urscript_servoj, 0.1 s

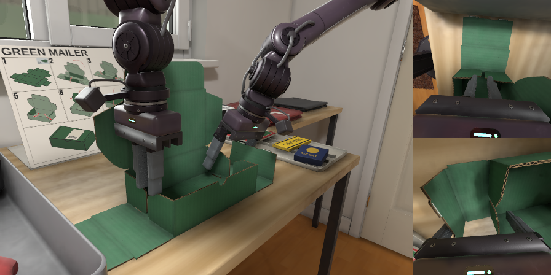R joints 63 44 -106 101 -35 -34 134, 455 -128 32, 34 15 -93, 3 98 17, 110. L joints 87 24 -124 95 -56 -5 69, 422 111 67, -2 0 -100, 100 -2 -2, 23. Torso joints 790. Base. Camera 78 354 276, 64 -70 -30, -73 -68 4
servoj([1.1013, 0.7684, -1.8453, 1.7585, -0.6100, -0.5889, 2.3389]) # right
rq_move(1) # right
servoj([1.5144, 0.4235, -2.1561, 1.6662, -0.9761, -0.0889, 1.2099]) # left
rq_move(201) # left
set_torso([0.790])
set_base([0.000, 0.000, 0.0000])

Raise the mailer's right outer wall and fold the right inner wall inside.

servoj([1.0869, 0.7453, -1.8469, 1.7335, -0.5949, -0.5915, 2.3328]) # right
servoj([1.4985, 0.4195, -2.1646, 1.6510, -0.9641, -0.0914, 1.2025]) # left
rq_move(197) # left
set_base([0.000, 0.000, 0.0004])
